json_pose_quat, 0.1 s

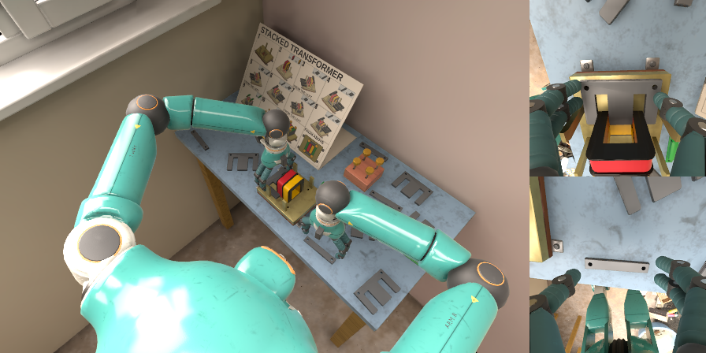R 360 -52 55, -1 -1 -100, -10 -100 1, 90, tips 0 -54 145, 12 53 147, -12 53 147. L 482 163 52, -2 1 -100, 93 -38 -2, 87, tips 0 53 146, 12 -51 147, -12 -51 147. Base. Camera 11 -130 916, 44 31 -84, 51 -86 -6
{"right": {"position": [0.360, -0.052, 0.055], "rotation": [0.006, 0.999, -0.048, -0.005], "gripper": 0.090, "thumb": [0.000, -0.054, 0.145], "index": [0.012, 0.053, 0.147], "middle": [-0.012, 0.053, 0.147]}, "left": {"position": [0.482, 0.163, 0.052], "rotation": [0.011, -0.829, -0.559, 0.005], "gripper": 0.087, "thumb": [0.000, 0.053, 0.146], "index": [0.012, -0.051, 0.147], "middle": [-0.012, -0.051, 0.147]}, "base": [0.000, 0.000, 0.000]}

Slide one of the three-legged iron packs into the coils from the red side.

{"right": {"gripper": 0.091}, "left": {"position": [0.482, 0.163, 0.054], "rotation": [0.012, -0.829, -0.559, 0.005], "gripper": 0.089, "thumb": [0.000, 0.055, 0.146]}}
